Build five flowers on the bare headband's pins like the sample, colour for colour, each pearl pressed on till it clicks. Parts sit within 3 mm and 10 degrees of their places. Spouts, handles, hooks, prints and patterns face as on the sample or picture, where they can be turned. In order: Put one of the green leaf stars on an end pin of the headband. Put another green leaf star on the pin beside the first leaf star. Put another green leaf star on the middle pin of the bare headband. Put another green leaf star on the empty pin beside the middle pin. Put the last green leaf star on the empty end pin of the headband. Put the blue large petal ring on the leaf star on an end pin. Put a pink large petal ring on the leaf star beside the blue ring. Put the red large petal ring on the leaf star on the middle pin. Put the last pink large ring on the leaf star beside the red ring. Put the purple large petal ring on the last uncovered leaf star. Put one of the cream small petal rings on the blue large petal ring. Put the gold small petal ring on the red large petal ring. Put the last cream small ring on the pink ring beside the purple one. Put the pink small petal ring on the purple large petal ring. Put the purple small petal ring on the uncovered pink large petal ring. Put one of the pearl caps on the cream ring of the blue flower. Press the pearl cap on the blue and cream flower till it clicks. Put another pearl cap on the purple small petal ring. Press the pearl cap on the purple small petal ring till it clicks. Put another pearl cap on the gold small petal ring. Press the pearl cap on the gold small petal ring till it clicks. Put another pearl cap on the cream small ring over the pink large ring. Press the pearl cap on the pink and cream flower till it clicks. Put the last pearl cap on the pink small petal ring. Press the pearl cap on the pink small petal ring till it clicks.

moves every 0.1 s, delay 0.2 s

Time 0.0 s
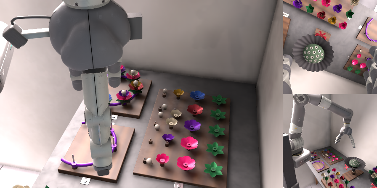C537 R484583346500600500487500599152t500408676i530590678m500590678r470590678e404483395

hold
B499500505
B495500516
B490500532
R499499501 B485499547
B481499559
R500500501 B479499566
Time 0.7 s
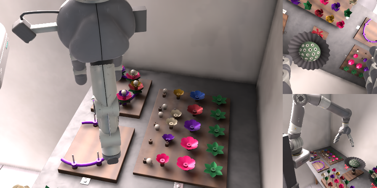C537 R486583353500600500480500598152t500408676i530590678m500590678r470590678e403483396

R500500501 B479499568
B479499568
B481499562
B484499553
R500500499 B487499540
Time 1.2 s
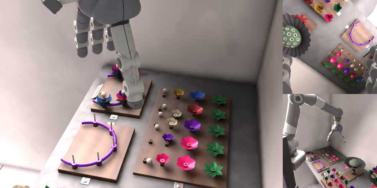C537 R488583380500600500456500590152t500408676i530590678m500590678r470590678e398483400

B492500525
R500500498
hold
hold
hold
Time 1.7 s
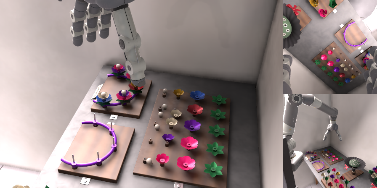C537 R487583390500600500447500585152t500408676i530590678m500590678r470590678e394483402

hold
hold
hold
R500502500
R500508500e500508500
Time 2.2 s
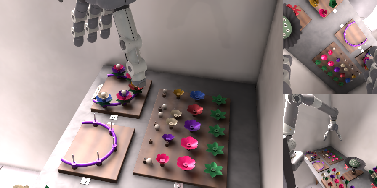C537 R487583390500600500447500585152t500408676i530590678m500590678r470590678e394483402

R500516500e500517500
R500522500e500521500
R500525500e501521499
R499524500e501521499
R500521500e500521500
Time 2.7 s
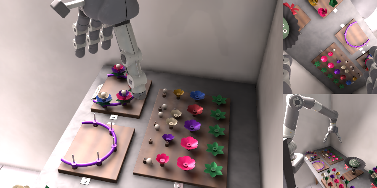C537 R487591390500600500447500585152t500408676i530590678m500590678r470590678e394489402

R500519500e500521501
R500520501e500521500
R500521501e500521500
R500519500e500521501
R500514500e498520502
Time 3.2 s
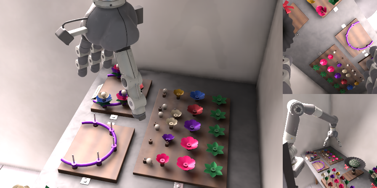C537 R487603390500600500447500585152t500408676i530590678m500590678r470590678e395500401

R500506500
hold
hold
hold
hold
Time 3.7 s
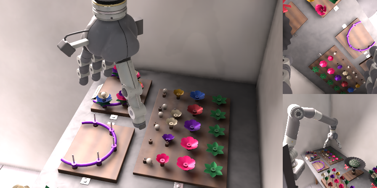C537 R487608390500600500447500585152t500408676i530590678m500590678r470590678e394508402

hold
Ri500505498r500505498
Ri500516492r500516492
Ri500522488r500522488
Ri500522486r500522486
Ri500516489r500516489
Ri500512491r500512491
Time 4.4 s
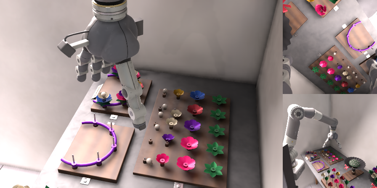C537 R487608390500600500447500585152t500408676i530604671m500590678r470604671e394508402

Ri500508494r500508494
Ri500505496r500505496
R500501500t500503500m500497500
R504505501t500512500m500489500
R510510502m500489500
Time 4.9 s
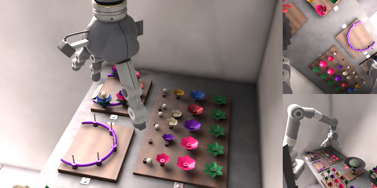C537 R487608390500600500447500585152t500407676i530624657m500590678r470624657e394508402

R517517504500501500500t500510499m500490499
R521523505500502500500t500508499m500490499
R524526506501503500500t500507500m500489500
R526527505501504500500t500507500m500488500
R527528505500504500500t500507500m500488500
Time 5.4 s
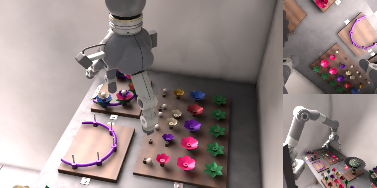C537 R495617392499600500449500586126t500423676i530625657m500572678r470625657e402511395

R527528506500503499500t500507500m500488500
R526527507500503499500t500508500m500488500
R526527506500504499500t500508499m500488500
R527528506500504499500t500509500m500488500
R527528505501503499500t500509500m500488500
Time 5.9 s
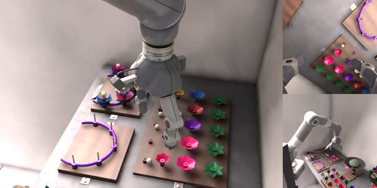C537 R510632395499600501456499590097t500433676i530625657m500554678r470625657e419521388

R526527505501503499500t500510500m500488500
R526527505500504500500t500510500m500495500
R527528506500504500500t500510500m500495500
R527528507500503499500t500511500m500496500
R526527505500503499500t500511500e524528500
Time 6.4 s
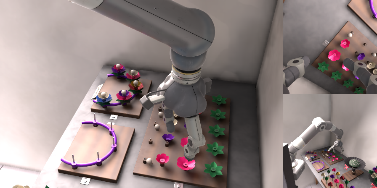C537 R525648397498600502462497593069t500446676i530625657m500539678r470625657e435534386

R526527506501504499500t500512500
R527528506501504499500t500504499i500499501m500492498r500499501
R526527506500503499500t500502500i500500499m500499500r500500499
R524525505500503499500t500503500i500499500m500497500r500499500
R522523505500503499500t500510499i500496503m500490498r500496503
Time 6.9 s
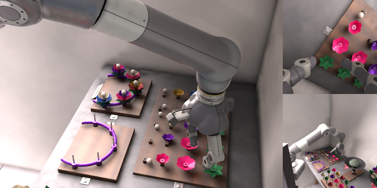C537 R539663400498600503469496595049t500459676i530624657m500532677r470624657e450551387

R518519503t500501500i500501499m500501500r500501499
R513513503t500501500i500502499m500506501
R507506501
hold
Rm500501500
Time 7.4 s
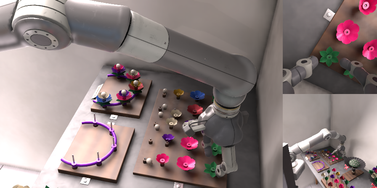C537 R549673402499600503472497596046t500463676i530625657m500533678r470624657e459565391

hold
hold
R500507501
R500514501
R500516500
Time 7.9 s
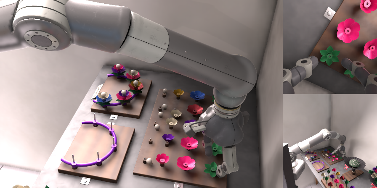C537 R550674402499600503472497596048t500463676i530625657m500535678r470624657e459566392

R501513500500500500500
R500509500
R500506500
hold
hold
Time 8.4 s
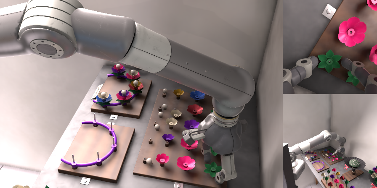C537 R550681403499600503472497596048t500463676i530625657m500535678r470624657e461570392

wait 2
R500500500t500505500m500495500
R500501500
Rt500505500m500495500
Rt500505500m500496500
Rt500502499i500499501m500496499r500499501
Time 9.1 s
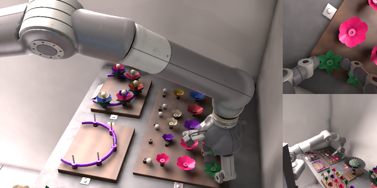C537 R550681403499600503472497596041t500467676i530625657m500531678r470624657e461570392

R500499500t500504499i500496504m500492498r500497503
R500492500i500491508m500491497r500493506
R496485500t500506499i500491507m500491498r500492506
R482483500i500492506r500492506
R467486501i500492506r500492506
R455489503i500492505r500492505e474461484
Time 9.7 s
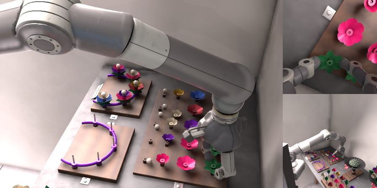C537 R548677403499600503472497596038t500468676i530616665m500529678r470617663e460568392

R449491504i500492505m500491498r500492505
R446492503i500494504r500492505
R446492503i500493504r500492504
R445493502i500495503r500492504
R446493502i500498501r500493504
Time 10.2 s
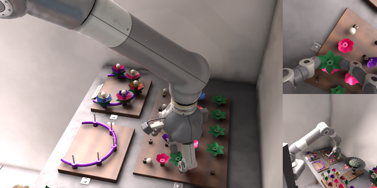C537 R522672404500600503472497596038t500468676i530605672m500529678r470605671e446547385

R446493503i500498501
R447493503r500496503
R447493503
R446493503
R446492503
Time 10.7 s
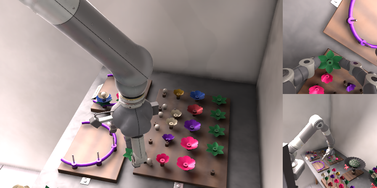C537 R492668406500600503472497596038t500468676i530600674m500529678r470596676e429529385

R447493503
R448495503
R451498502
R463505501e484492503
R477511501
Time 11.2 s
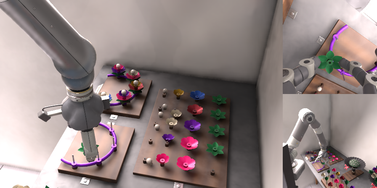C537 R463665408500600503472497596038t500468676i530600674m500529678r470595677e410516391

R490509501
hold
hold
hold
hold
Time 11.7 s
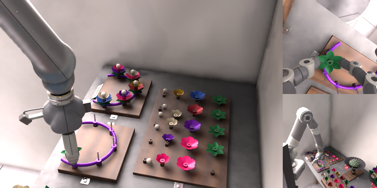C537 R454668409499600503472497596038t500468676i530600674m500529678r470595677e406514393

hold
R500504500
R500508500
R501508500
R500507500
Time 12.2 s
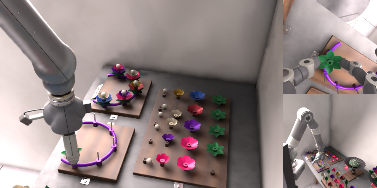C537 R454669409499600503472497596038t500468676i530600674m500529678r470595677e407514392

R500509500
R500512500
R500513500
R499512500
R499508500
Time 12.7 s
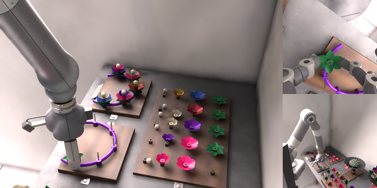C537 R455675409499600503472496596037t500468676i530600674m500529678r470595677e414518391

hold
hold
hold
R500502500t500503499m500496499
R500503500t500501500m500499500
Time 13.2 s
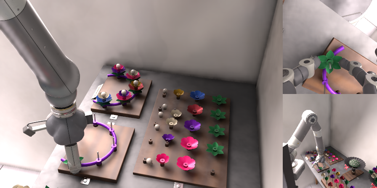C537 R454677409499600503472497596037t500468676i530600674m500529678r470595677e416519391

R500502500t500498500m500501500
Rt500497500m500502500
Rt500496500m500504500
R500499500t500492500i500507496m500508500r500508496
R500492500t500490500i500514491m500510500r500517491
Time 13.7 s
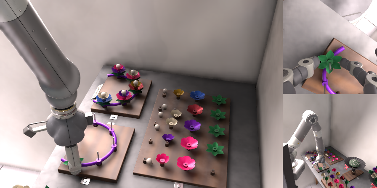C537 R454678409499600503472497596042t500466676i530600674m500531678r470595677e417519391

R502484500i500519487m500508500r500517490
R509476501r500513491
R520473503i500511492r500506495
R535480505i500506495r500508494
R547490507i500504497r500507495
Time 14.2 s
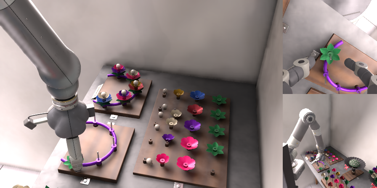C537 R457670409499600503472497596062t500456676i530619662m500542678r470611668e411516391

R552498508i500502498r500506495
R552503507r500509492
R552505508
R553506507
R553506508
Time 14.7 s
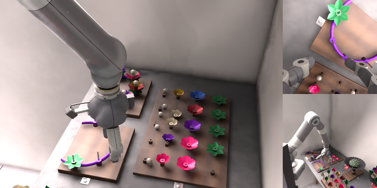C537 R483667412498600503472496596063t500456676i530624657m500542678r470621660e421522389

R552506507e532528499
R552506508
R552506507
R552505508
R553506508
